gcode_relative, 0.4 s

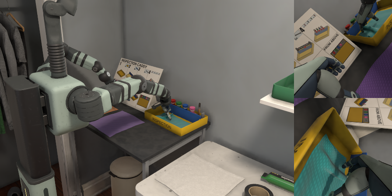R 697 -24 22, 25 -26 -93, 50 86 -11, 55, tips 13 -11 103, 13 78 106, 5 36 62, -8 34 56. L 543 228 82, 2 -14 -99, -99 14 -4, 65, tips 12 0 104, 18 -78 105, 3 -78 105, -11 -79 102. Base. Camera -387 -1096 757, 60 70 -38, 76 -65 0

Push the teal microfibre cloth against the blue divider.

T1 G91 G1 X-0.9 Y7.6 Z0.2 A0.0 B0.0 C0.0 S55.8
T1 M100 (index) 0.1 1.1 0.0
